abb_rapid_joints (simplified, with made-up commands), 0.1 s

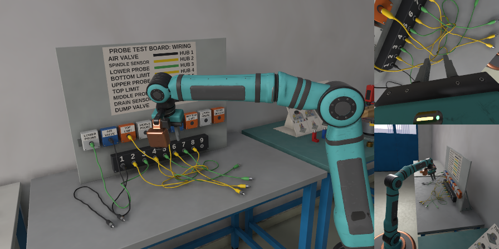R joints -24 7 82 -22 91 -87, 702 198 215, 14 -35 -93, -94 -35 -1, 33. Base. Camera 12 948 582, 61 -74 -30, -78 -62 -5
MoveAbsJ [-24.3,7.1,82.3,-22.1,91.2,-86.6], v10, fine, tool0;
g_MoveTo 32.6;
Set_base [0.0,0.0,0.0];

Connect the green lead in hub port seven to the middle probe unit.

MoveAbsJ [-20.9,4.2,86.3,-20.2,98.9,-65.6], v400, fine, tool0;
Set_base [0.1,0.0,0.0];
